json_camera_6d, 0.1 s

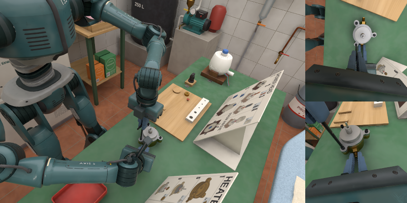R -32 189 725, 20 -6 98, 93 32 -17, 11. L -36 86 671, -13 74 66, 83 44 -33, 4. Base. Camera 652, 12 -72 -68
{"right": {"position": [-0.032, 0.189, 0.725], "rotation": [0.299, -0.947, -0.117, 0.934, 0.316, -0.169], "gripper": 0.011}, "left": {"position": [-0.036, 0.086, 0.671], "rotation": [0.535, -0.511, 0.673, 0.835, 0.442, -0.328], "gripper": 0.004}, "base": [0.000, 0.000, 0.000]}

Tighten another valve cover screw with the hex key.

{"right": {"position": [-0.032, 0.189, 0.725], "rotation": [0.299, -0.947, -0.116, 0.934, 0.316, -0.170], "gripper": 0.000}, "left": {"position": [-0.036, 0.088, 0.672], "rotation": [0.536, -0.512, 0.671, 0.834, 0.444, -0.327], "gripper": 0.000}, "base": [0.000, 0.000, 0.000]}
